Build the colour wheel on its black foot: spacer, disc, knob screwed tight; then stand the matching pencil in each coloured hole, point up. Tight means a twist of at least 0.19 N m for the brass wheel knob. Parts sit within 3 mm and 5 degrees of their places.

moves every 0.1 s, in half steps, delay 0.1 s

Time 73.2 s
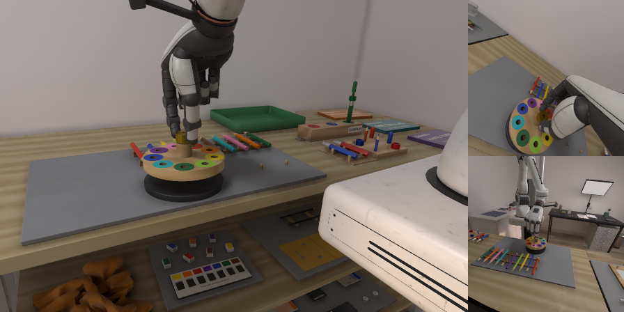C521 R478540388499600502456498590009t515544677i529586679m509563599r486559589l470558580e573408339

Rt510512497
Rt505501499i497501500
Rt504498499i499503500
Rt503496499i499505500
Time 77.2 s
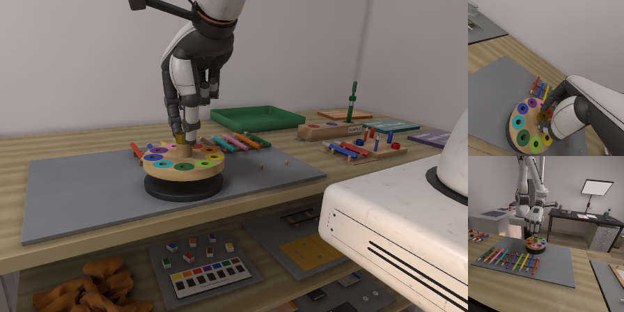C521 R478540388499600502456498590010t518544677i525587679m509563599r486559589l470558580e573408339

Rt505500500i497500500
Rt503497499i498503499
Rt502496499i499504499
Rt497497499i503503499
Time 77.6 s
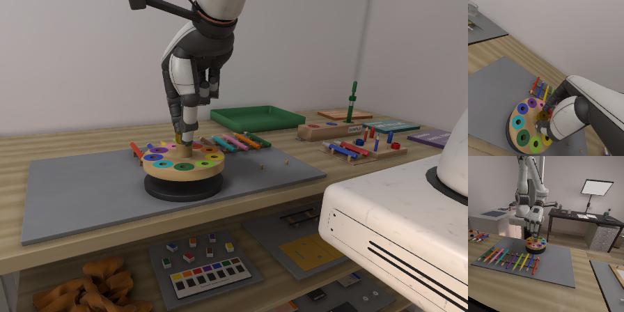C521 R478540388499600502456498590014t524541677i521590679m510563599r486559589l470558580e573408339

R503500501t488500500i511500500
Rt482505500i517495500
Rt482509500i516492500
Rt491510500i508491500
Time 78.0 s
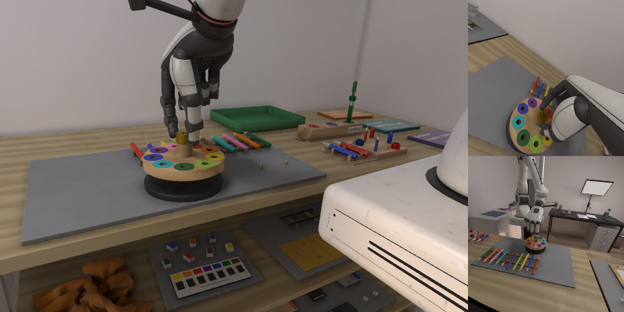C521 R478540388499600502456498590012t509542676i536589679m509563599r486559589l470558580e573408339

Rt501510500i499490499
Rt508511499i494489498
Rt509511498i494490497
Rt510507499i495493498
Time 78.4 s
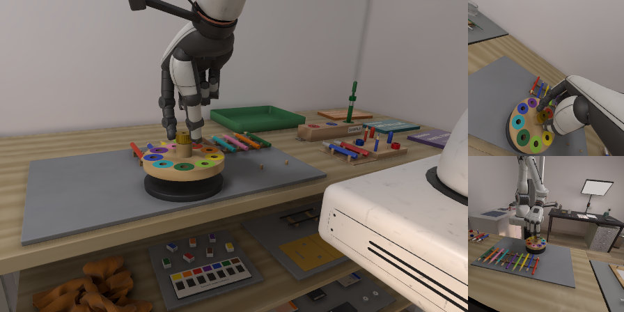C521 R478540388499600502456498590000t505550677i539581679m509563599r486559589l470558580e573408339

Rt511507499i495493497
Rt512506499i494493497
Rt513507498i493493497
Rt514508498i492493497
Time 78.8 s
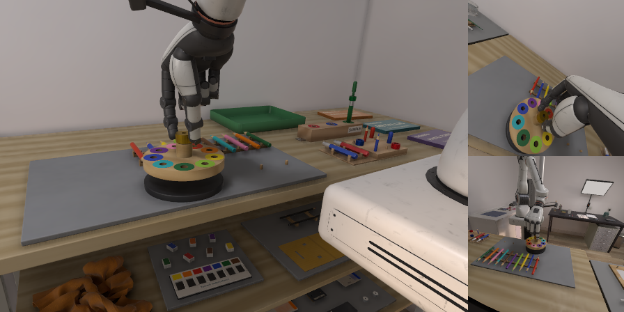C521 R478540388499600502456498590005t508547677i535584679m509563599r486559589l470558580e573408339

Rt515510497i492491497
Rt513511496i493490496
Rt511512496i495489496
hold
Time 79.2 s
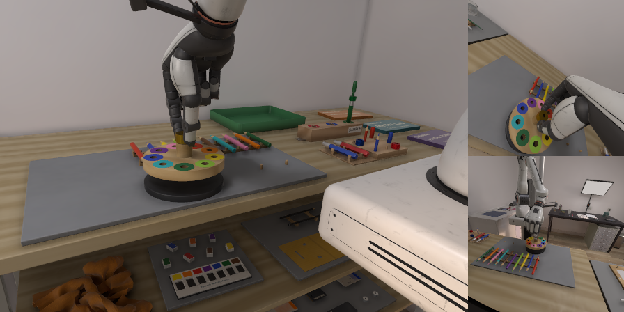C521 R478540388499600502456498590011t522543677i523588679m509563599r486559589l470558580e573408339

Rt503498500i499502500
Rt501496500i499505500
Rt499496500i501504500
Rt492498500i508502500
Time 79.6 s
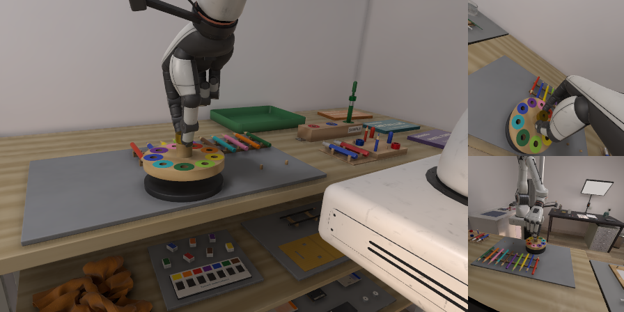C521 R478540388499600502456498590016t524540677i522591679m510563599r486559589l470558580e573408339

Rt484503500i515497500
Rt481508500i517493500
Rt487510500i511491500
Rt497510499i503491499
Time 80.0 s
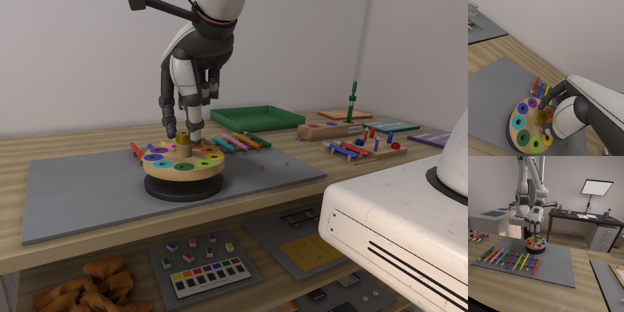C521 R478540388499600502456498590009t505544677i539587679m509563599r486559589l470558580e573408339

Rt506511499i496489498
Rt509511498i494489497
Rt510507499i495493498
Rt510506499i495494498
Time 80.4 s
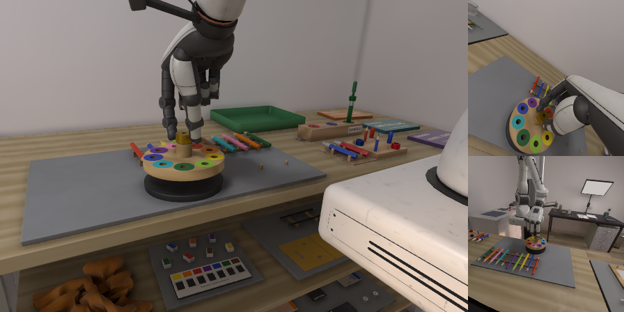C521 R478540388499600502456498590000t505551676i538580679m509563599r486559589l470558580e573408339

Rt511506499i494494497
Rt512506498i493494497
Rt513507498i492494497
Rt514508497i493493497
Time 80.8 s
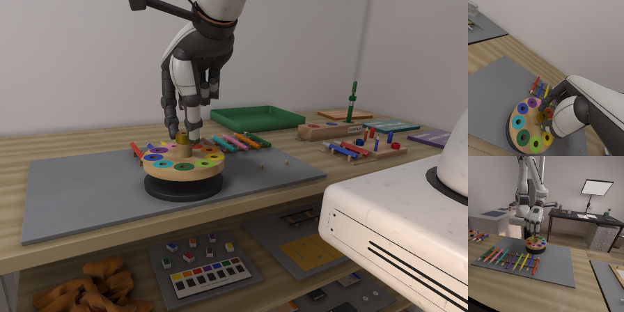C521 R478540388499600502456498590007t511546677i532585679m509563599r486559589l470558580e573408339

Rt513510497i493491497
Rt512511497i494490497
Rt510513497
Rt506500500i498501500
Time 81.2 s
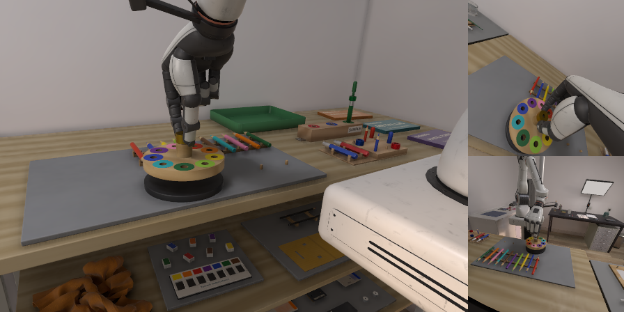C521 R478540388499600502456498590011t520543677i523588679m509563599r486559589l470558580e573408339

Rt504497499i499504499
Rt502497499
R500500500t495498500i505502500
Rt486501500i512499500
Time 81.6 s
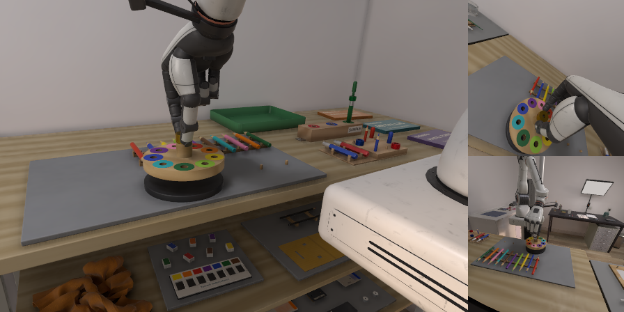C521 R478540388499600502456498590017t523539676i523592679m510563599r486559589l470558580e573408339

Rt481506500i517494500
Rt484509500i515492500
Rt493510500i506492500
Rt503511499i498490498
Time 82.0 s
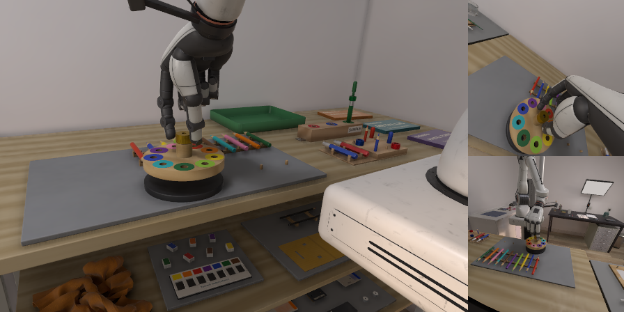C521 R478540388499600502456498590005t503547677i542584679m509563599r486559589l470558580e573408339

Rt508512498i494488497
Rt510509499i495492498
Rt510508499i495493498
Rt511507499i495494498
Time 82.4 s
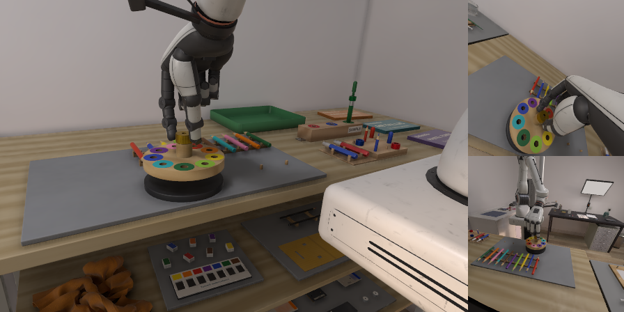C521 R478540388499600502456498590001t505549677i538580679m509563599r486559589l470558580e573408339

Rt512508498i494494497
Rt513508498i493494497
Rt514509497i492493497
Rt513510497i492492497
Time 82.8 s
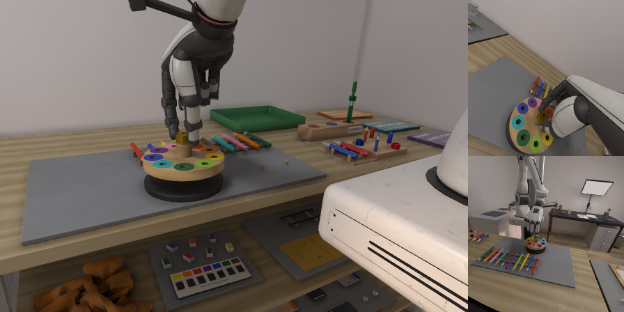C521 R478540388499600502456498590009t514544677i531585679m509563599r486559589l470558580e573408339

Rt512512496i493490496
Rt510513496i496490497
Rt505501499i497501500
Rt503498499i499503500
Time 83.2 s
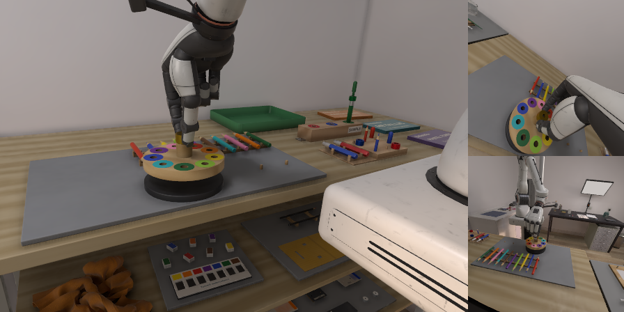C521 R478541388499600502456498590011t523543677i522587679m509563599r486559589l470558580e573408339

Rt502496500i499505500
Rt498497500i501504500
Rt490499500i509501500
Rt483504500i516496500
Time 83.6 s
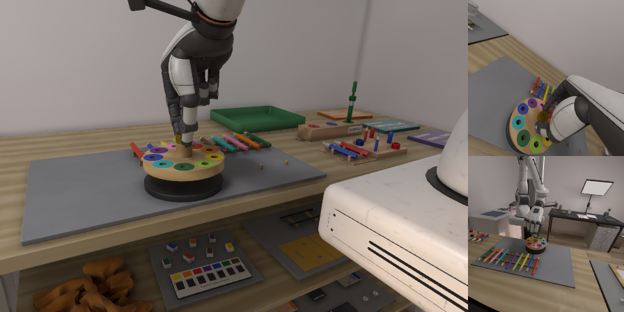C521 R478540388499600502456498590017t523539677i523592679m510563599r486559589l470558580e573408339

Rt482509500i517492500
Rt489510500i510491500
Rt499510500i501491499
Rt507511499i495489498
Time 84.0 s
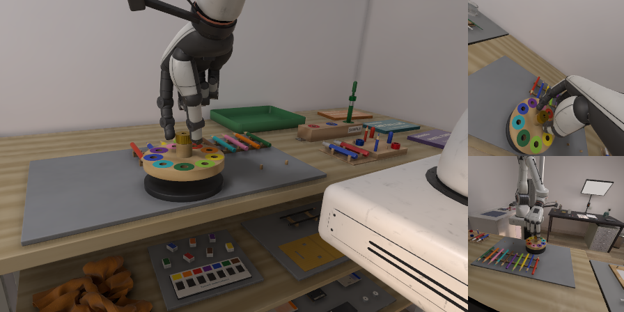C521 R478540388499600502456498590004t503548677i542583679m509563599r486559589l470558580e573408339

Rt509511498i494489497
Rt509507499i495493498
Rt510507499i495494497
Rt511506499i494495497
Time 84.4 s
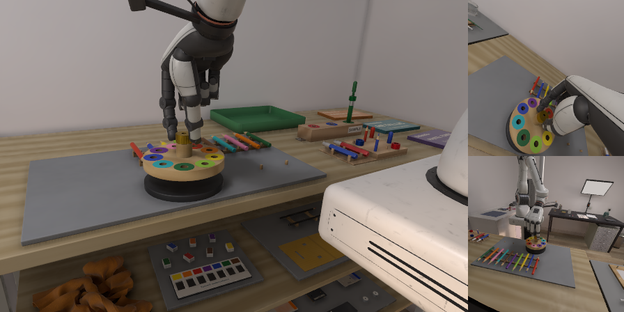C521 R478540388499600502456498590001t506549677i537580679m509563599r486559589l470558580e573408339

Rt512507498i493495497
Rt514507497i493494497
Rt514509497i492492497
Rt514510497i493491497
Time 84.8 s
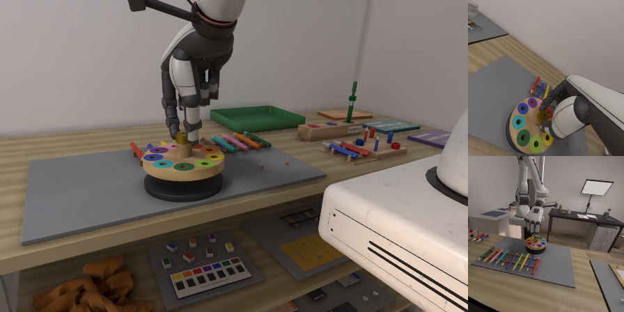C521 R478540388499600502456498590008t513545677i530586679m509563599r486559589l470558580e573408339

R502498499t512512497i494490497
Rt510513496
Rt504500499i498501500
Rt503497499i500504500
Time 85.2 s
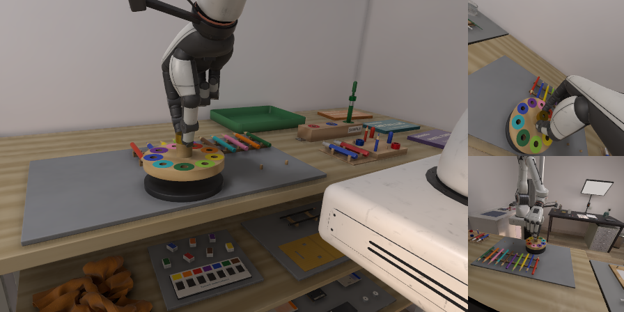C521 R478540388499600502456498590013t523542677i521589679m510563599r486559589l470558580e573408339

Rt501497500
Rt493499500i506502500
R503500501t485502500i514498500
Rt481507500i517494500
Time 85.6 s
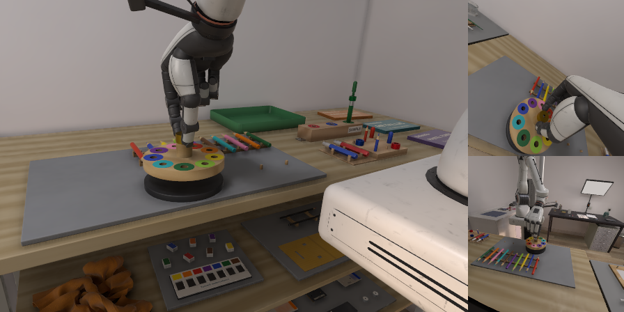C521 R478540388499600502456498590017t520540677i526592680m509563599r486559589l470558580e573408339

Rt486509500i513491499
Rt495510500i504491499
Rt504511499i497490498
Rt509512498i494489497
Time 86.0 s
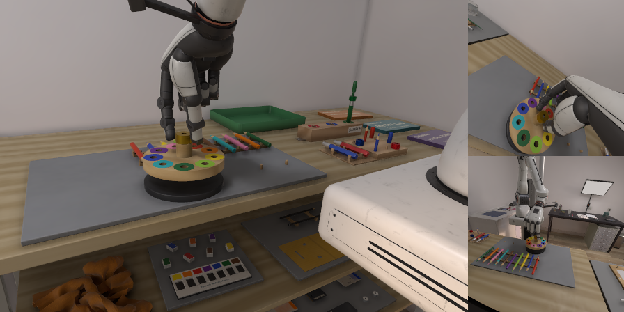C521 R478540388499600502456498590002t503549677i540581679m509563599r486559589l470558580e572408339

Rt510508499i495492498
Rt510508499i495493498
Rt511507499i495493498
Rt512508498i494494497
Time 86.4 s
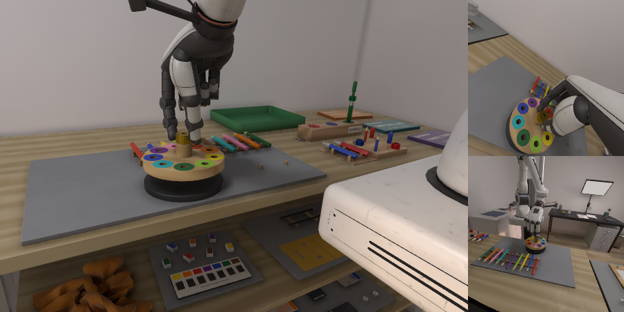C521 R478540388499600502456498590003t507548677i537581679m509563599r486559589l470558580e573408339

Rt513508497i492494496
Rt514509497i492493497
Rt512510497i492491497
Rt511512497i494490497
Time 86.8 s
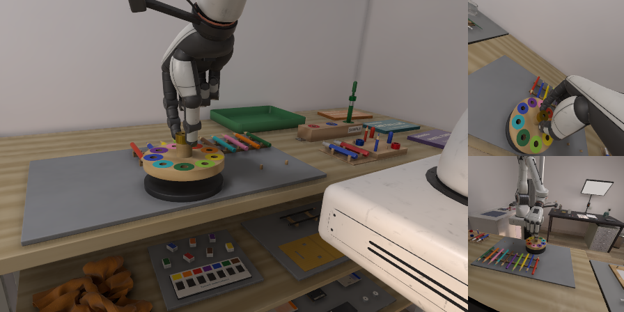C521 R478541388499600502456498590009t516544677i529586679m509563599r486559589l470558580e572408339

Rt509512497
Rt504500499i497501500
Rt503497499i499504500
Rt502496499i499505500
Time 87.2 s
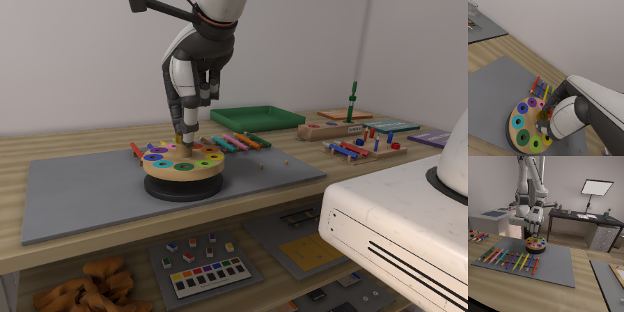C521 R478541388499600502456498590012t523542677i522588679m510563599r486559589l470558580e573408339

Rt497497500i503504500
Rt488500500i511500500
Rt482506500i517495500
Rt483509500i516491500
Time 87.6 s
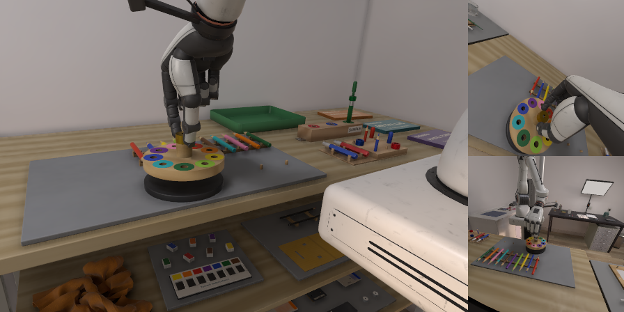C521 R478540388499600502456498590014t512541677i533590679m509563599r486559589l470558580e572408339

Rt491509500i508491499
Rt501510499i499490498
Rt507511499i494489498
Rt509511499i494490498
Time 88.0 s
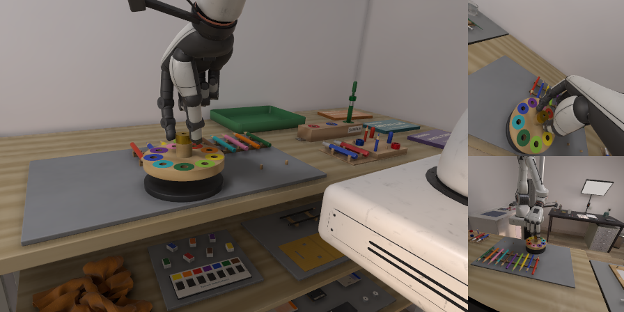C521 R478541388499600502456498590000t505550676i540580678m509563599r486559589l470558580e572408339

Rt510507499i496493498
Rt510507499i495494497
Rt512506498i494495497
Rt513507498i493495497
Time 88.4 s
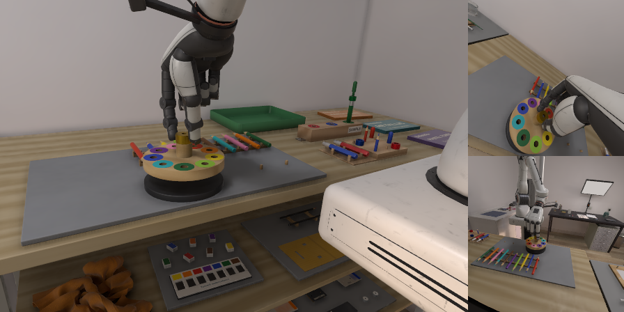C521 R478540388499600502456498590002t507549677i537581679m509563599r486559589l470558580e573408339

Rt514507498i492494497
Rt514509497i492492497
Rt514511497i493491497
Ri495489497
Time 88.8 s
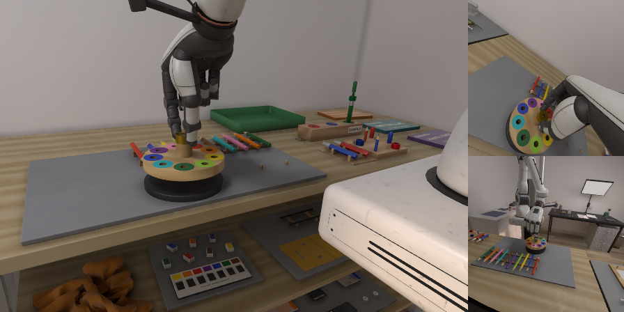C521 R478540388499600502456498590010t516543677i527587679m509563599r486559589l470558580e573408339

Rt510513497
Rt505499499i498502499
Rt503497499i499504499
R500500500t500497499i501504499
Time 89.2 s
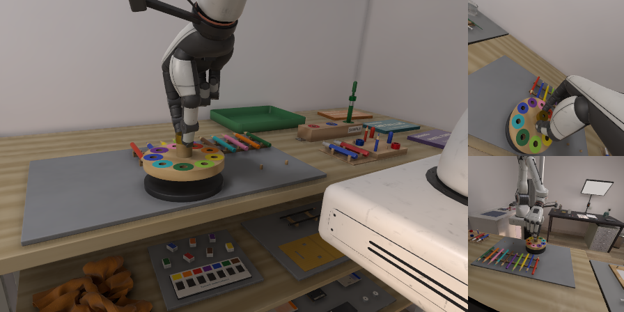C521 R478540388499600502456498590014t524541677i522590679m510563599r486559589l470558580e573408339

Rt492499500i508501500
Rt484503500i515497500
Rt481508500i517492500
Rt487510500i511491500
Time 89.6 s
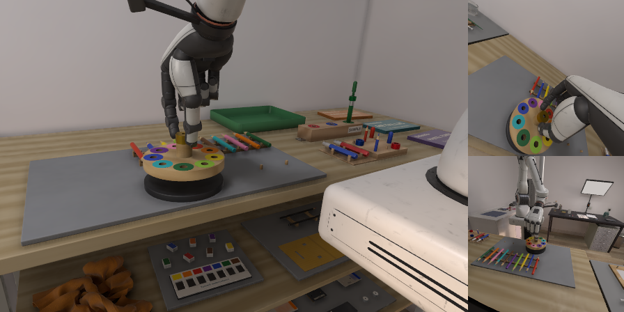C521 R478541388499600502456498590012t508543677i537588679m509563599r486559589l470558580e572408339

Rt497510500i503491500
Rt506511499i496490498
Rt509512498i493489497
Rt510508499i495493498
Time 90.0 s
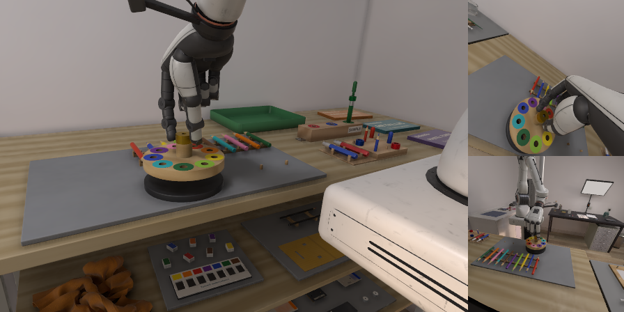C521 R478541388499600502456498590000t504550677i539580679m509563599r486559589l470558580e572408339

Rt510507499i495493498
Rt512507499i495494498
Rt513508498i493494497
Rt514508498i492494497
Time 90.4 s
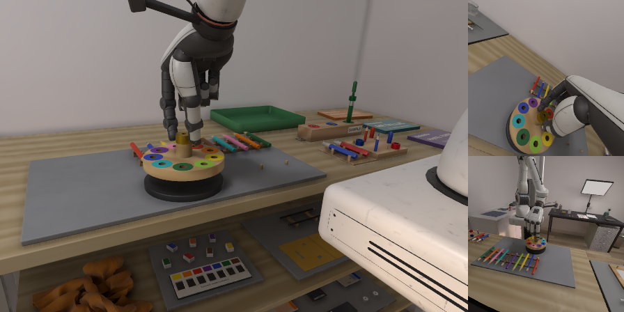C521 R478541388499600502456498590004t507547677i536582679m509563599r486559589l470558580e572408339

Rt515509497i492493496
Rt515510497i493492497
Rt514511497i494490497
Rt513512497i496490497
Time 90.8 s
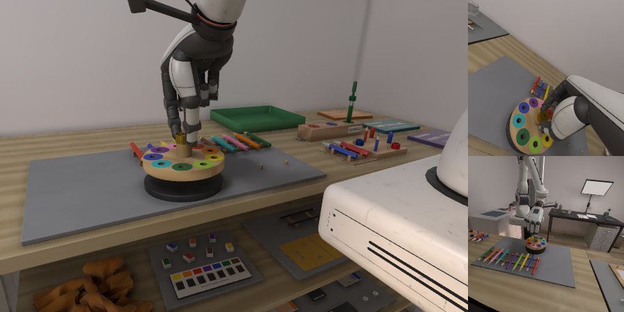C521 R478541388499600502455498589010t514544677i526586679m509563599r486559589l470558580e572408339

Rt510510497i498491497
Rt509503499i498498499
Rt509497500i498505500
Rt509497500i498506500
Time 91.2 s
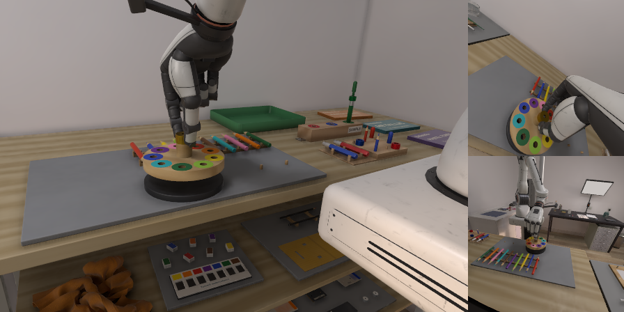C521 R478541388499600502455498589012t517542676i522588679m509563599r486559589l470558580e572408339

hold
Rt500499500i500502500
Ri501501500
Rt499500500i500501500
Rm500500502r500500501
Rt498501500i500501499m499500503r499500503l500499502
Rm499500503
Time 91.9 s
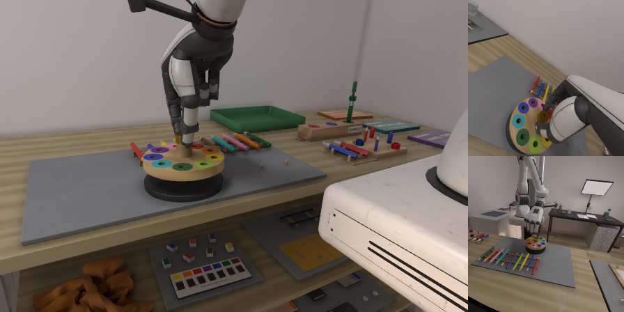C521 R478541388499600502456498590017t524539676i522593679m510563599r486559589l470558580e572408339

Rt498502500i500493499m499499505r500498504l500498504
Rt499504500i499496500m500499504
Rt500504500i500496500r500499502l501499502
Rt500505499i500495499l501500500
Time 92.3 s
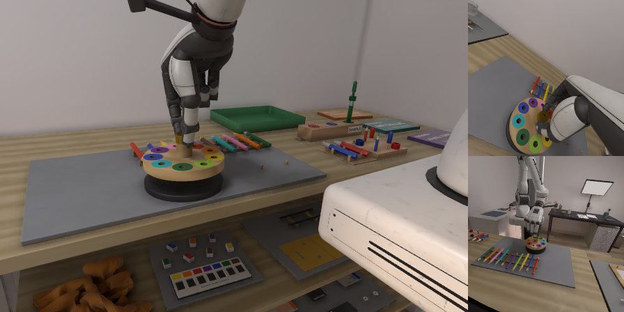C521 R478541388499600502456498590013t522541677i522590678m509562605r486557594l469555584e572408339

Rt501514496i502486495m500500496r500501497l501501497
Rt502523493i504477492r500500496
Rt502525492i504476491m500500495r500500496l501501496
Rt502525492i504476492m500500495r500500496l501501496
Rr500500496
